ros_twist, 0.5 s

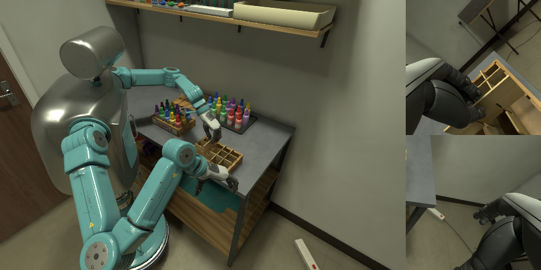R 439 -348 187, 0 0 -100, 100 0 0, 96, tips 15 -12 123, 21 106 124, 4 106 125. L 505 -22 120, 5 -5 -100, -66 75 -7, 0, tips 15 -40 124, 24 -54 125, 6 -54 125. Base. Camera 319 -758 752, 15 77 -62, 98 -18 1

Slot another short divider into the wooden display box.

right_twist: {linear: {x: 0.000, y: 0.000, z: 0.000}, angular: {x: 0.00, y: 0.00, z: 0.00}}
right_gripper: {position: 0.096}
right_thumb: {thumb_x: 0.000, thumb_y: 0.000, thumb_z: 0.000}
right_index: {index_x: 0.000, index_y: 0.000, index_z: 0.000}
right_middle: {middle_x: 0.000, middle_y: 0.000, middle_z: 0.000}
left_twist: {linear: {x: 0.001, y: 0.000, z: -0.094}, angular: {x: 0.00, y: 0.00, z: 0.00}}
left_gripper: {position: 0.000}
left_thumb: {thumb_x: 0.000, thumb_y: 0.000, thumb_z: 0.000}
left_index: {index_x: 0.000, index_y: 0.000, index_z: 0.000}
left_middle: {middle_x: 0.000, middle_y: 0.000, middle_z: 0.000}
cmd_vel: {linear: {x: 0.000, y: 0.000}, angular: {z: 0.000}}
